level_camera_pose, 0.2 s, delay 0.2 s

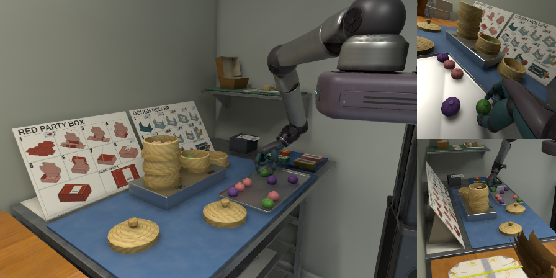R 236 438 1124, -12 95 -30, -98 -6 20, 21, tips 15 22 124, 15 71 125, 6 43 72, -10 40 64, -21 39 58. Base. Camera 471, 0 26 97, 100 -1 0
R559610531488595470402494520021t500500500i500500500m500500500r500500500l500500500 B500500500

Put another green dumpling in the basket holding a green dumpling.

R558605531488595470402494520004t500506499i500495499m500501496r500501497l500501497
